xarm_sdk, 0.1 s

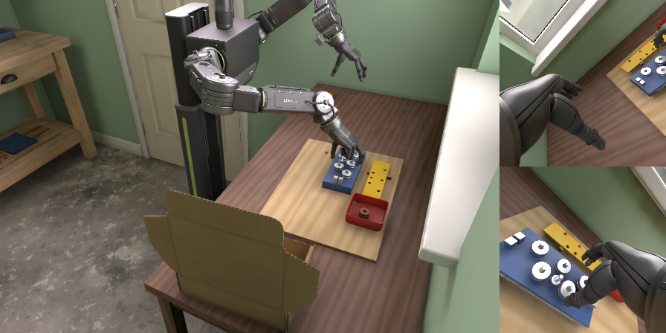R 595 -239 87, 0 1 -100, 100 1 0, 68, tips 12 1 105, 19 84 104, 5 79 105, -8 34 55, -18 33 50. L 516 16 245, 0 0 -100, -100 0 0, 81, tips 13 10 103, 18 -89 104, 3 -90 105, -11 -90 102, -24 -88 86. Base. Camera 771 -1215 770, -37 71 -60, 90 44 -3
right.set_servo_cartesian([595.3, -239.3, 87.3, -179.8, -0.4, 90.4])
right.set_gripper_position(716)
right.move_thumb(12.1, 0.8, 104.9)
right.move_index(19.1, 84.1, 104.0)
right.move_middle(5.4, 78.5, 105.2)
right.move_ring(-7.9, 33.6, 55.3)
right.move_little(-17.8, 33.0, 50.0)
left.set_servo_cartesian([515.6, 16.2, 245.2, 179.9, 0.1, -89.9])
left.set_gripper_position(850)
left.move_thumb(12.6, 10.3, 103.3)
left.move_index(17.7, -89.1, 104.2)
left.move_middle(3.4, -89.6, 105.2)
left.move_ring(-10.5, -90.1, 102.1)
left.move_little(-23.7, -87.9, 85.7)
base.move(0.0, 0.0, 0.0)

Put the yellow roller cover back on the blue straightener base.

right.set_servo_cartesian([646.1, -232.4, 86.3, -179.8, -0.3, 90.4])
right.set_gripper_position(708)
right.move_thumb(12.2, -0.3, 104.8)
right.move_index(20.2, 79.8, 105.2)
right.move_middle(5.4, 79.6, 105.2)
right.move_ring(-7.9, 33.6, 55.2)
right.move_little(-17.4, 33.1, 49.7)
left.set_servo_cartesian([516.7, 16.7, 244.5, 179.9, 0.1, -89.9])
base.move(0.2, -0.1, 0.0)
